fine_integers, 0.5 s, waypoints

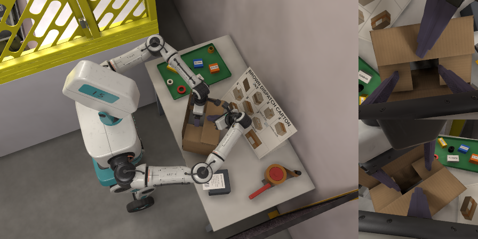R 513 -42 217, -34 52 -78, 93 31 -20, 0. L 471 4 202, 1 0 -100, -50 -86 0, 112. Base. Camera 180 -571 1664, 12 37 -92, 94 -33 -1
51330,-4182,21722,-15229,-19758,-2798,0,47105,382,20206,30327,-8179,115,11245,0,0,0

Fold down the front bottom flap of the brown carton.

51759,-4598,20592,-15262,-19841,-3035,6,46145,-23,26593,29156,-11333,1127,7246,-54,4,-7
